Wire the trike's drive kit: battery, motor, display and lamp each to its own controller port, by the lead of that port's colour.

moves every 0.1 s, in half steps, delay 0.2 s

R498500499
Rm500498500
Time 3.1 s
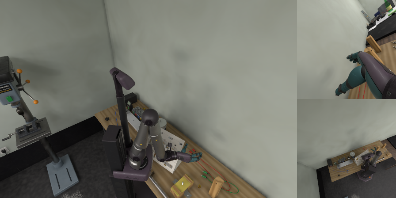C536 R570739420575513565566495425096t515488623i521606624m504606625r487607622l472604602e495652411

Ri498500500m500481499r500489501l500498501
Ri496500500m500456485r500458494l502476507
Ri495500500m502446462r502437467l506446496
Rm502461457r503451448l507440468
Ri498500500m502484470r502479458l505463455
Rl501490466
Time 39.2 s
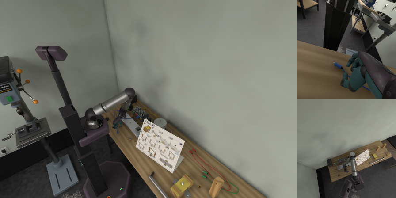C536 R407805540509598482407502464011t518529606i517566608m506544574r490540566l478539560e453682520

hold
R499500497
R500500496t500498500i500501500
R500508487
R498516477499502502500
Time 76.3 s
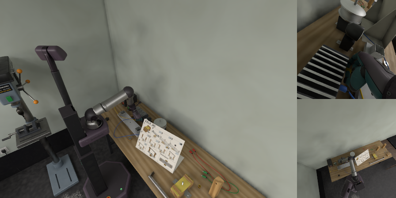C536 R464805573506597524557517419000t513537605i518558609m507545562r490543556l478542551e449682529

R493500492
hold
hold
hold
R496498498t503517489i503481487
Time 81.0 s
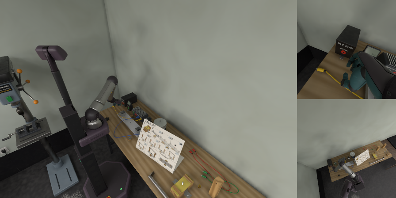C536 R389793631476594524578505562010t517529606i518565608m507543574r490541566l479539559e409671559

R453552541480482472500
R473544527484488479500
hold
hold
R498502499
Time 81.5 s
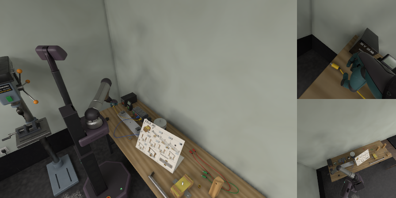C536 R378804641492599507568501574010t517529606i518565608m507543574r490541566l479539559e392682569

hold
hold
R495506506500502500500t500498501i499502500
R490514515500504500500
R486524524i500502500
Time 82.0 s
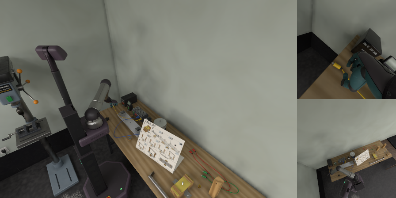C536 R378806641495600504567500574010t517529606i518565608m507543574r490541566l479539559e390684570

R484532528501504498500t500499500
R487532522
R488530514
R493524505
R495516502
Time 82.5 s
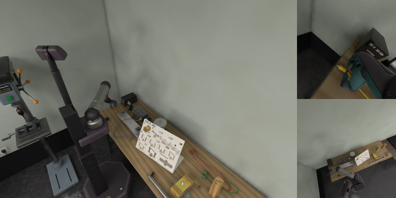C536 R375811646495600505568500573013t517527607i517567608m507543574r490541566l479539559e388691572

hold
hold
Rt501500500
hold
hold
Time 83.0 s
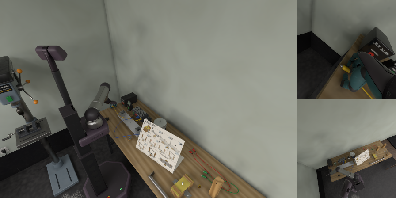C536 R374814647495600505569500573013t517527606i518567608m507543574r490541566l479539559e386695572

R500498496t501505500i500495500
R500496496
Ri500495500
Ri501495500
R501496498t500501500i501495500
Rt500502500i501495500
Rt500499500i500499500
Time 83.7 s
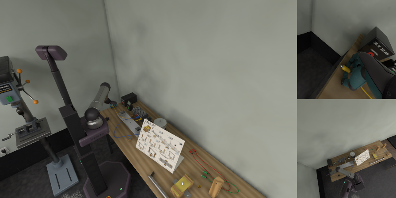C536 R374814647495600505569500573006t518532606i518562608m507543574r490541566l479539559e386694572

Rt501507496i501493496m500500499r500500499l500500499
Rt502516491i503485490m500500497r500500497l500500497
Rt502522487i504481486
Rt502520488m500500497r500500497l501501497
Rt503521488i505480487m500500497r500500497
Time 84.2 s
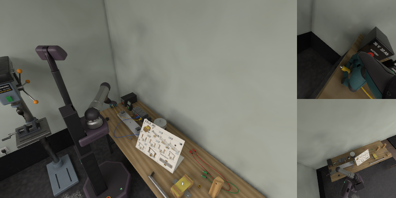C536 R374814647495600505569500573001t518534605i519557607m507543573r490541565l479539558e387694572

Rm500500497l501501498
Ri505479486m500500497r500500497l500500498
Rm500500497l500500498
Ri505479485m500500497r500501497l500500498
R500496496
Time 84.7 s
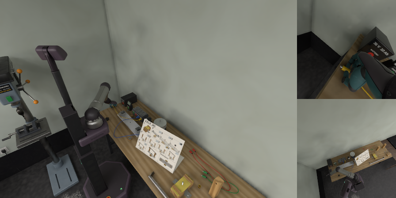C536 R374814647495600505569500573000t518535605i518557608m507543568r490541560l479541554e387694572

Rm500501498r500501498l500501498
hold
hold
R501488498m500501499r500501499
R499478497
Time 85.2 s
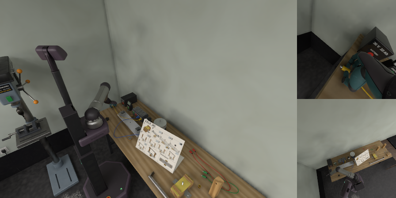C536 R374814647495600505569500573000t518535605i519557608m507544564r490542557l478541551e387694572

R500458491502502501500
R500444482503506499500
R502430461509512496500
R502424438513520491500
R504424412520526487500
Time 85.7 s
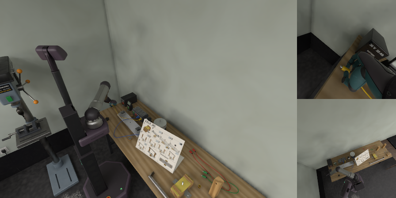C536 R375809646495600506569499572001t518535605i519557608m507545563r490542556l478542551e387689571

R506424394522532482500
R511426385523536480500
R513428379524538479500
R520432380524540479500
R524436380524540479500
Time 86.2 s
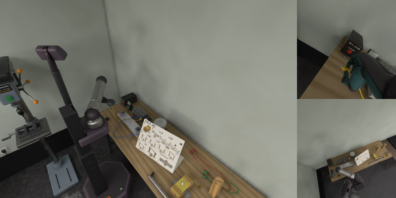C536 R376795632504599517579486560001t518535605i519557608m507545563r490542556l478542551e382673566

R530440381526542479500
R538444380525540481500
R544448381523540480500
R552450383523540480500
R559456386523542480500
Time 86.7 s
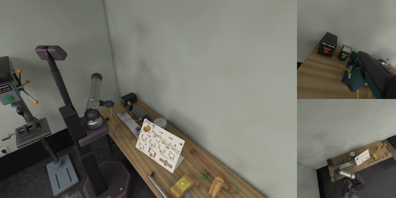C536 R381782609524592530589467532001t518535605i519557608m507545563r490542556l478542551e375663562

R566462390522542482500
R576472397520542483500
R585480402516540486500
R594490411513540487500
R600496416512540490500
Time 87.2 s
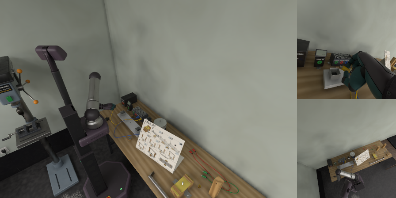C536 R395772585546582535588452497001t518535605i519557608m507545563r490542556l478542551e373661560

R605504425509540491500
R610512432507540495500
R614520441504540497500
R620526448502540501500
R623532454500540504500
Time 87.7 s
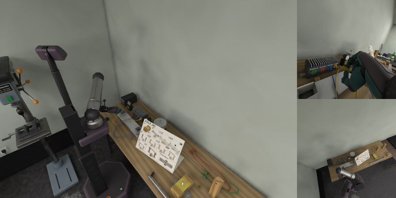C536 R416771568560576526580448470001t518535605i519557608m507545563r490542556l478542551e381663561

R628538459501540507500
R628542463499540511500
R627544465500540513500
R621548469498538517500
R613552471498536521500
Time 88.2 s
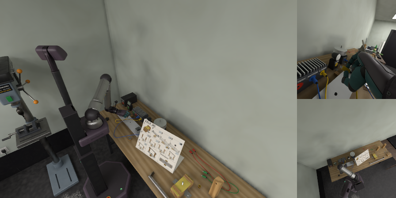C536 R441778559563577509569450448001t518535605i519557608m507545563r490542556l478542551e398667561

R601556477498534526500
R590560480496532530500
R579560481496528534500
R571560479499526538500t502520489i505479484
R563556478503522535500
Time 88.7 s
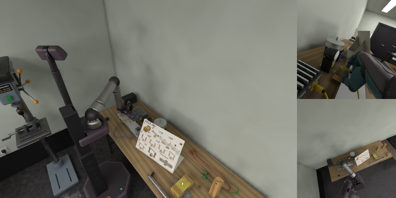C536 R463790553550586493561459432001t518535605i519557608m507545563r490542556l478542551e417672556

R555550474506520532500
R547542470508518529500
R540536469510516525500
R530526472511512519500
R521516479510508512500
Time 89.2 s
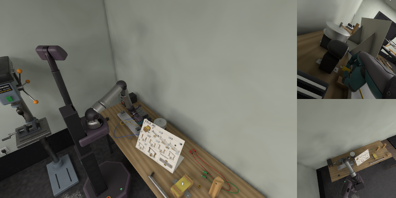C536 R475802549527595487557474422001t517535606i519557608m507545563r490542556l478542551e432678547

R511508487
hold
hold
R499500497
hold
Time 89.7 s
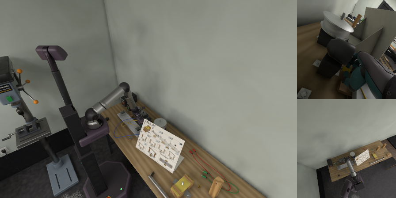C536 R479805545518598491554483418001t517535606i519557608m507545563r490542556l478542551e438679541

hold
R499498497
hold
hold
hold
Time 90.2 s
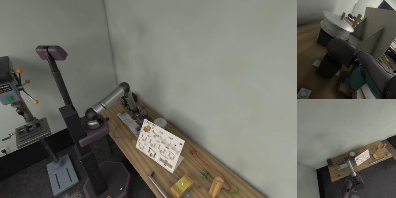C536 R479806545518598491554483418001t517535606i519557608m507545563r490542556l478542551e438679541

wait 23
R501500498499500502500
R503502499
R506504501
R510504503
R509506500
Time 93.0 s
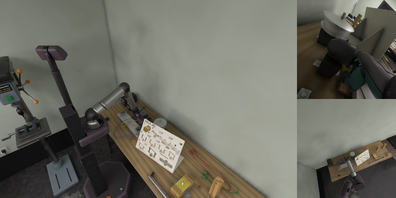C536 R479806545517598491554483418001t517535606i519557608m507545563r490542556l478542551e439679541

R506506496
R502498501
R498490504
R496486509t504520489i505479483
R496486509
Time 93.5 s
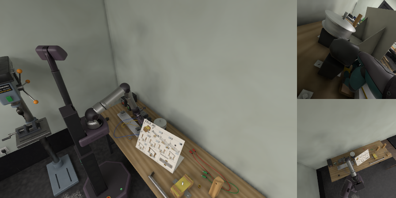C536 R480807546517598491554483418001t517535605i519557608m507545563r490542556l478542551e439680541

hold
R499496502
R502502501
R505506498
R506506501
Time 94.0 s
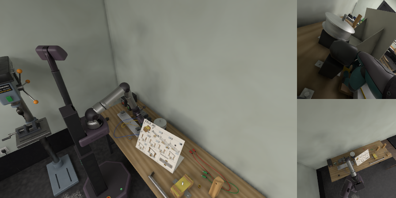C536 R480805547517598490554483418001t518535606i519557607m507545563r490542556l478542551e439679541

R508504506
R507502513
R507500517
R507500521
R509502522500498500500
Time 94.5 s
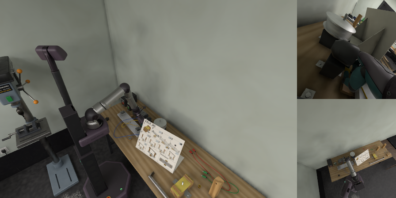C536 R480806547517598490554483418001t517535605i519557607m507545563r490542556l478542551e439680541

R512504521
R515506519t503520487i505479485
R519502516
R521496515
R519492516
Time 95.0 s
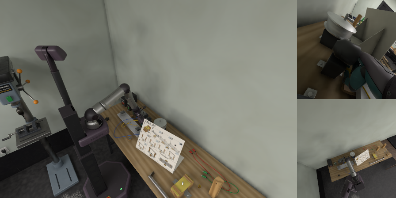C536 R481806548517598490553482417000t516536605i518558608m507545563r490542556l478542551e439682541

R514492521
R507496521
R505500521
R503500513
R501498503
R496498494
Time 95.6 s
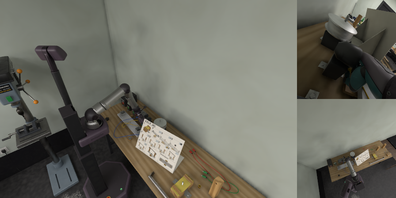C536 R482806548518598490553482417000t515538604i518559608m507545563r490542556l478542551e439682541

R495498488
R494498490
hold
hold
hold
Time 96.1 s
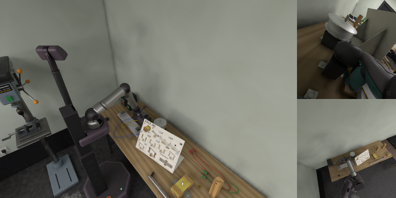C536 R482806548518598491554483418000t516537604i518558608m507545563r490542556l478542551e439680541

R496498496t503515491i504483489
R497498496t500505497i501494497
Rt500499500i500501500
Rt500497500i500503500
R497500496t500495500i500504499
Rt500493502i499506499m500499505r500499502l500500503
Rt500496502m500500506r500498506l500499503
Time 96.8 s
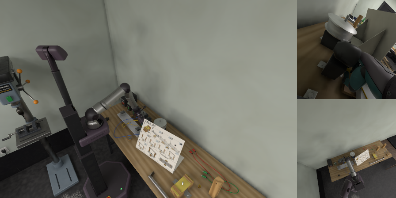C536 R482806548517598490555482418003t517534605i518560608m507545563r490542556l478542551e439680541

Ri500502500m500500506r500500505l501498506
Rm499500505r500499503l500499504
Ri500499500m499499505r500500502
R498492499r500500502l500500502
R496482498r500500502
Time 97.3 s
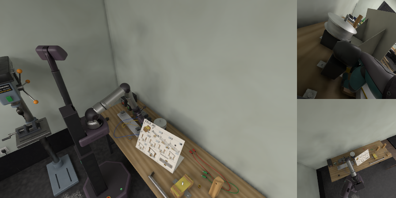C536 R481806548517598490554482418011t517529607i518566607m507545570r490541562l478540556e439680541

R494462499r500500502
R492442498500498496500r500500502l501500501
R490420493501492489500r500500502
R490404484500486482500r500499501l500499501
R491390473501480476500
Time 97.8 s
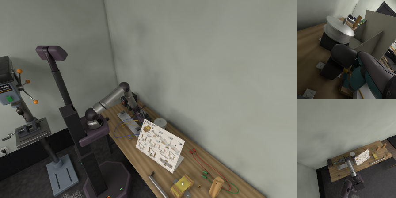C536 R481801548518598490555482418011t517529607i518565608m506544574r490541565l478540559e438676540

R495382466502476470500
R498382463501472467500
R505384462502470465500
R514388467501468467500
R526394470500468469500
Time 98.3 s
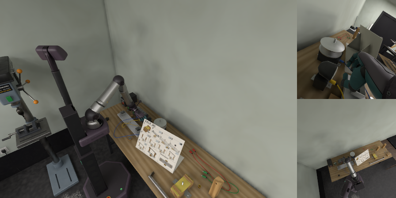C536 R480779543535594495562473426011t517529607i518565608m506544574r490540566l478539560e428658536

R539400475497466470500
R548406479495466470500
R560414483495464470500
R571420488494464472500
R582426492494462472500
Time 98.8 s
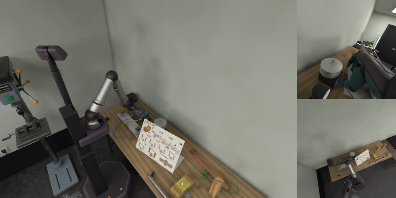C536 R487758538555584505570458442011t517529607i518565608m506544574r490540566l478539560e418644530

R591430496491462473500
R596438496491464473500
R592444499492466476500
R574458499495474479500
R552470499496480485500
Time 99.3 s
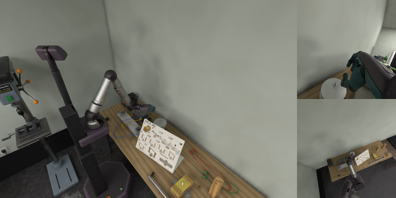C536 R504742538567573516573442463011t517529607i518565608m506544574r490540566l478539560e419641523

R530482499
R514490498
hold
hold
hold
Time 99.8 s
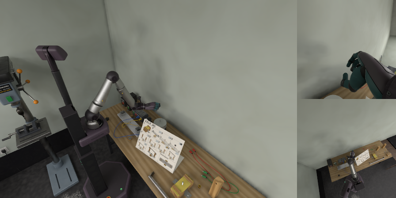C536 R515736539571567524571434475011t517529607i518565608m506544574r490540566l478539560e423642521

hold
B500498500
B501492500
B501484500
B501475500
R501500494 B502466500
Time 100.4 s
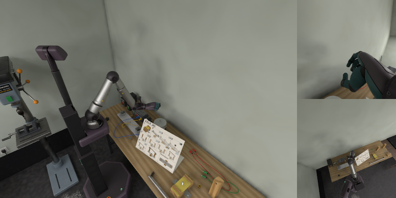C536 R516736538571566524570434475011t517529607i518565608m506544574r490540566l478539560e424642520

B503458501
B503451501
B503446500
B504441500
B504437501
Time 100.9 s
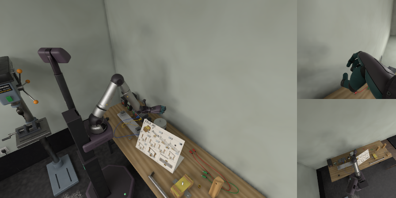C536 R529736523571566524570434475011t517529607i518565608m506544574r490540566l478539560e437642505

B504433501
B504431500
B505430500
B505430501
B504432501
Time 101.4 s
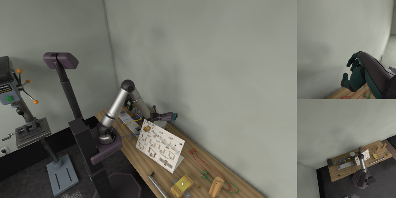C536 R552736497571566524571434475011t517529607i518565608m506544574r490540566l478539560e460642479

B504434500
B504437500
B504442501
B503448501
B503454500
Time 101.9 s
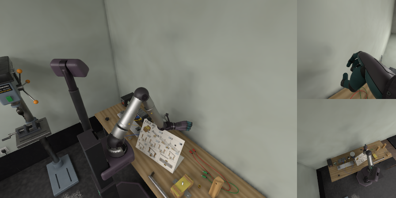C536 R576736470571566524571434475011t517529607i518565608m506544574r490540566l478539560e484642452

B503460500
B502468500
B501476500
B501485500
hold
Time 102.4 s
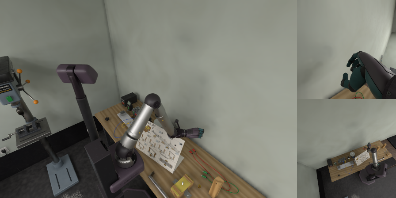C536 R591736453571566524571434475011t517529607i518565608m506544574r490540566l478539560e500642434

hold
hold
hold
hold
R502500496503498504500t500498499i499502500
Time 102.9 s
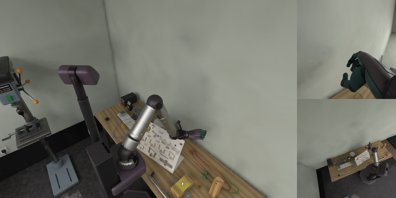C536 R594736450571566524571434475011t517529607i518565608m506544574r490540566l478539560e502642432

R504502497503494508500
R509506500508486515500i500501500
R513512500511480523500
R518516500513476529500t500500501
R520518501513472533500
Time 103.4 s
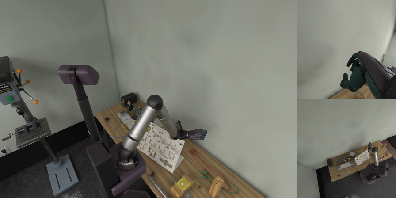C536 R595736450569568526573436476013t517527606i517567608m506544574r490540566l478539560e503641430

R519522503510470534500
R516526504507470535500
R513532506504468531500
R509538509501466530500
R504544513496464525500
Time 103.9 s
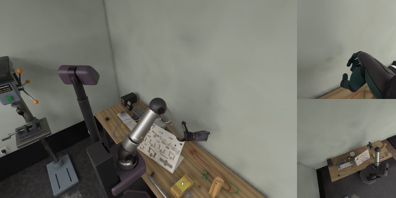C536 R598741452544578544589456488014t517527607i517567608m506544574r490540566l478539560e507640418

R501550516494464521500
R496556522490462515500
R492562525487460512500
R490572529485458508500
R490582529482458504500
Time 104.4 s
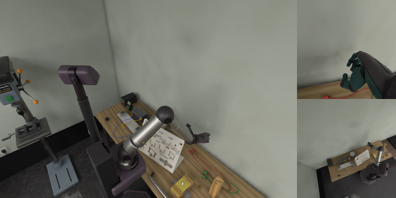C536 R598751455518585549596473511014t517527607i517567608m506544574r490540566l478539560e516645404

R492592530480458504500
R496600531477460502500
R499608529476462499500
R503616526474464498500e555596510
R506624523472466497500e548594538
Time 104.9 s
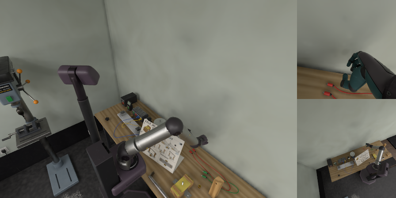C536 R596769461501591540589481542014t517527607i517567608m506544574r490540566l478539560e528658396

R510626521472468497500
R513620513474474503500
R513608506477480506500
R511582501480486508500
R508556497487492509500
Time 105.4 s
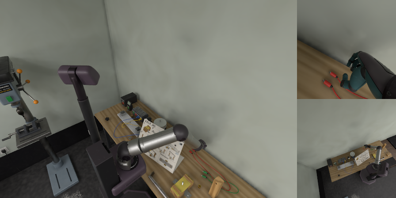C536 R598791465495597524577489563014t517527607i517567608m506544574r490540566l478539560e538677404

R504530496
hold
hold
hold
hold
